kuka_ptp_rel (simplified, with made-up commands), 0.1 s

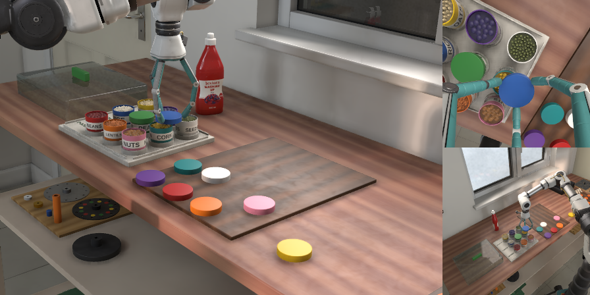R joints -9 107 -9 104 -78 69 -15, 390 -480 1029, -1 0 -100, -89 -45 1, 61, tips 0 -36 199, 32 18 199, -33 20 200. Torso joints 458. Base. Camera -1261 -307 1603, 91 -17 -37, -18 -98 2

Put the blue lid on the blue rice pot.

PTP_REL {A1 -6.33, A2 3.90, A3 4.04, A4 -1.36, A5 3.23, A6 -2.79, A7 0.10}
GRIP(46.5)
